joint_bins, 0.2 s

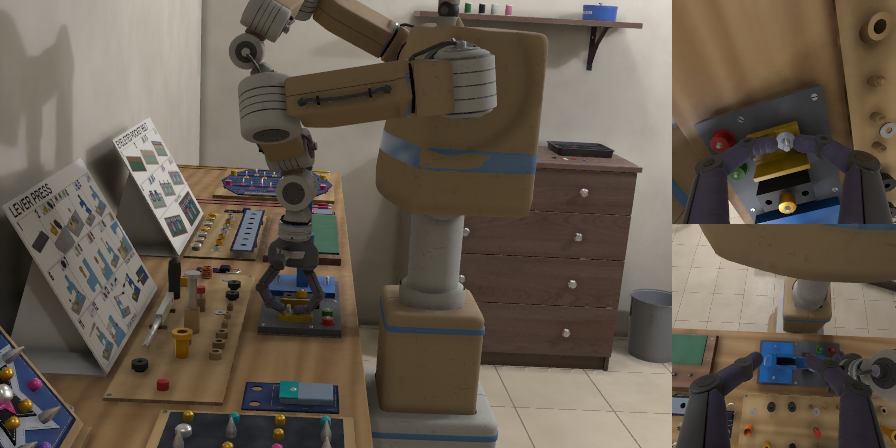R joints 118 1 -111 92 -69 58 90, 256 -81 280, -51 -2 -86, -1 100 -1, 47, tips 0 -32 146, 0 32 146. L joints 82 0 -118 102 -63 -15 -4, 272 75 21, 2 -3 -100, 97 -25 3, 15, tips 0 18 130, 0 -14 130. Torso joints 603. Base. Camera 237 1543 562, -3 -97 -24, -100 1 5

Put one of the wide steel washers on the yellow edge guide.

128 128 128 128 128 128 128 97 128 128 128 128 128 128 128 128 128 128 128 128 128 1 128 127 128 128 128 129 128 128 128 128
